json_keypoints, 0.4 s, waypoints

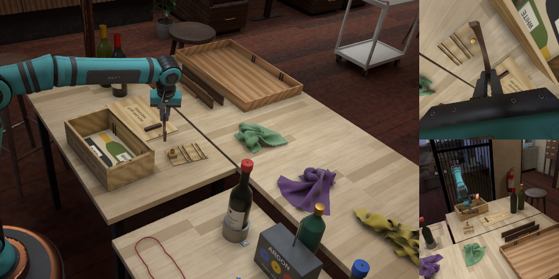R 721 -236 162, 11 15 -98, -73 68 2, 9. Base. Camera -231 -1166 1063, 64 48 -60, 64 -76 9
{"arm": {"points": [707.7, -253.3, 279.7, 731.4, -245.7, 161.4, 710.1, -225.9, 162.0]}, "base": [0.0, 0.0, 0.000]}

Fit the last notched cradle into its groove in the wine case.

{"arm": {"points": [624.8, -155.9, 320.3, 650.1, -139.5, 203.7, 643.0, -121.0, 206.5]}}
